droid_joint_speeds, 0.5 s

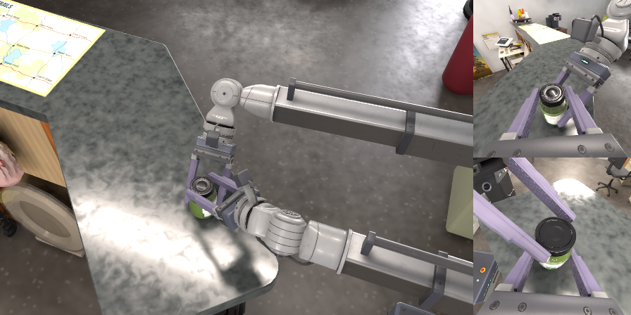R joints -6 212 237 45 -88 91, 885 93 1111, -4 71 -70, 100 7 1, 58. L joints 1 116 118 44 -36 130, 881 96 1178, 82 -38 -42, -42 -91 0, 49. Torso joints 790. Camera 637 576 2016, 20 -55 -81, -93 -36 2

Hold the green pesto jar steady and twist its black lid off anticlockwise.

[0.00, 0.000, 0.000, 0.00, 0.00, 0.00, 0.38, -0.18, -0.017, -0.017, -1.11, 0.36, 1.27, 0.50, 0.000]
